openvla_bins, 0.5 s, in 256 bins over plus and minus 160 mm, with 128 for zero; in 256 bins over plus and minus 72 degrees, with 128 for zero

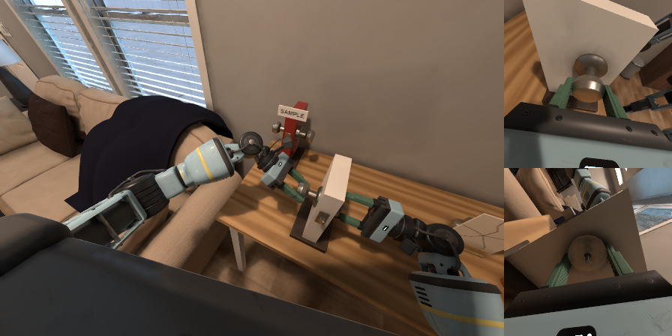R 247 103 469, -88 -33 34, 10 -84 -54, 64. L 151 70 505, 76 65 4, -48 59 -65, 54. Base. Camera 576, 0 -70 -71

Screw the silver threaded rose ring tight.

125 127 129 119 124 131 126 128 128 128 128 128 128 102 128 128 128
